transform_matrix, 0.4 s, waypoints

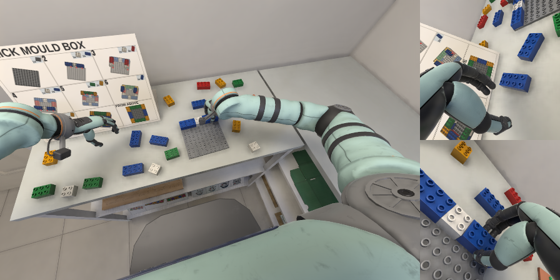R 507 -142 29, 1 0 -100, 100 5 1, 26, tips 12 20 104, 21 58 105, 5 58 105. L 463 221 87, 0 0 -100, -70 71 0, 46, tips 13 -10 104, 20 -69 105, 6 -69 106. Base. Head -15 53. Camera 138 -19 530, 46 -16 -87, -26 -96 4
right matrix: -0.046 0.999 0.007 0.507 0.999 0.046 -0.002 -0.142 -0.002 0.007 -1.000 0.029; gripper: 0.026; thumb: 0.012 0.020 0.104; index: 0.021 0.058 0.105; middle: 0.005 0.058 0.105
left matrix: -0.712 -0.702 0.003 0.463 -0.702 0.712 0.000 0.221 -0.002 -0.002 -1.000 0.087; gripper: 0.046; thumb: 0.013 -0.010 0.104; index: 0.020 -0.069 0.105; middle: 0.006 -0.069 0.106
base: 0.000 0.000 0.000
head: -0.270 0.919

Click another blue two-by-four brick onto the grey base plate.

right matrix: -0.046 0.999 0.004 0.506 0.999 0.046 -0.002 -0.141 -0.002 0.004 -1.000 0.012; gripper: 0.011; thumb: 0.016 0.048 0.093; index: 0.018 0.044 0.101; middle: 0.005 0.045 0.100
left matrix: -0.712 -0.702 0.002 0.463 -0.702 0.712 0.001 0.221 -0.002 -0.001 -1.000 0.087; gripper: 0.047; thumb: 0.012 -0.009 0.104; middle: 0.005 -0.069 0.105
